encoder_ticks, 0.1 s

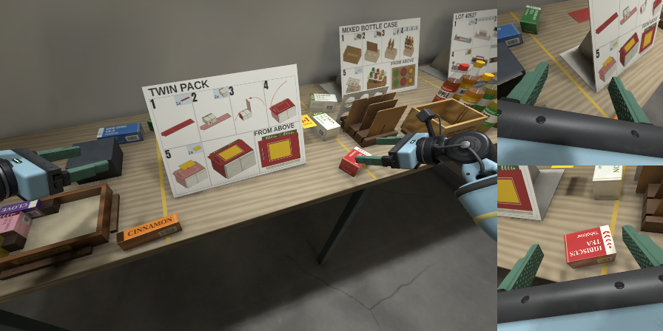R joints 55 41 -16 79 -100 59 -42, 648 -349 94, 63 55 -55, 66 -75 0, 106. L joints 17 68 6 127 -112 40 6, 501 333 201, 79 -44 -44, -48 -88 1, 81. Torso joints 452. Base. Head 0 46. Camera 167 0 528, 70 0 -72, 0 -100 0
2672,2520,1864,2944,915,2725,1565,106,2242,2820,2118,3492,773,2508,2116,81,452,0,0,2048,2048,2571

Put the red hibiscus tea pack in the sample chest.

2703,2508,1858,2877,938,2742,1500,106,2241,2820,2119,3492,773,2507,2115,81,452,0,0,2048,2047,2571
